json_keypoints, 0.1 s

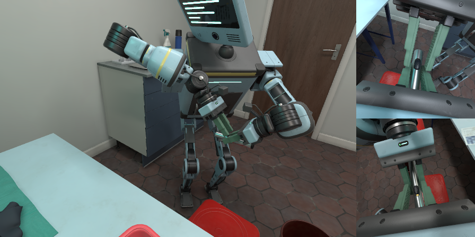R 480 -80 876, 45 50 -74, 74 -67 0, 28. L 485 -73 843, -51 -57 -64, -74 67 0, 23. Camera 1066 -348 1222, -89 13 -44, 13 99 3
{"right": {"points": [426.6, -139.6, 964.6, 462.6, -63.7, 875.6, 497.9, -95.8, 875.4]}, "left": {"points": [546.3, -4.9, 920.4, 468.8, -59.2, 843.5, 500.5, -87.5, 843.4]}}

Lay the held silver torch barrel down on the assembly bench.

{"right": {"points": [425.7, -139.6, 963.7, 457.1, -59.7, 874.7, 501.4, -99.8, 874.4]}, "left": {"points": [546.4, -4.7, 920.3, 477.4, -66.5, 843.3, 492.3, -79.8, 843.3]}}
